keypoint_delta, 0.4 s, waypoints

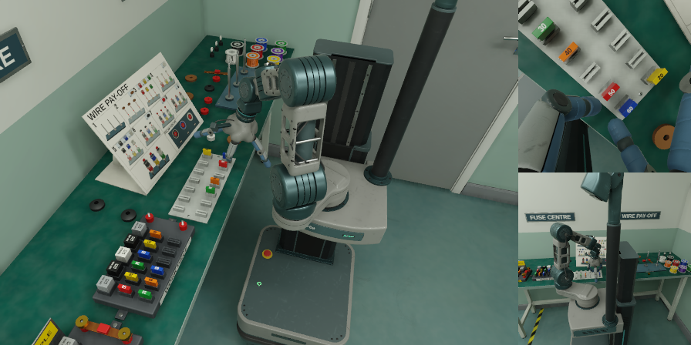R -53 782 888, -26 96 7, 24 0 97, 19, tips 0 -19 157, 124 0 138, 0 19 157, -124 0 138. Base. Camera 869, 3 70 71, 100 -5 0

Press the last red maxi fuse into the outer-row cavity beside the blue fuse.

R478522505501500504499500495t500501499i499500500m500500500r501500500
